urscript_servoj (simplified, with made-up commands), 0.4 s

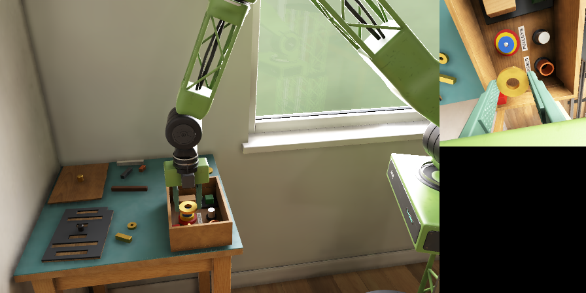R joints -14 43 117 -1 21 83, 746 174 90, 0 -1 -100, -92 -39 0, 48. Torso joints 669. Base. Camera 494 939 681, 19 -87 -45, -98 -21 0
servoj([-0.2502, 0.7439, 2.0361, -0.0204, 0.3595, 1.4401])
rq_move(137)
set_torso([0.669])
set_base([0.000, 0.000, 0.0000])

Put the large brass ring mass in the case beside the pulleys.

servoj([-0.2653, 0.8184, 2.0436, -0.0200, 0.2784, 1.4745])
rq_move(159)
